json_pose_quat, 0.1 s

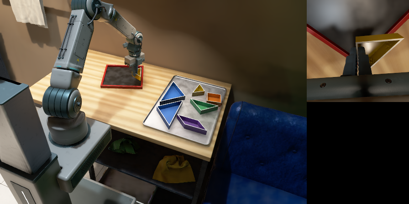R 612 -27 75, 1 0 -100, 93 -38 1, 2. Base. Camera -472 -555 834, 73 27 -63, 38 -92 4
{"arm": {"position": [0.612, -0.027, 0.075], "rotation": [0.003, 0.831, 0.557, 0.004], "gripper": 0.002}, "base": [0.000, 0.000, 0.000]}

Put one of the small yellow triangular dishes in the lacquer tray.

{"arm": {"position": [0.611, -0.027, 0.070], "gripper": 0.000}}
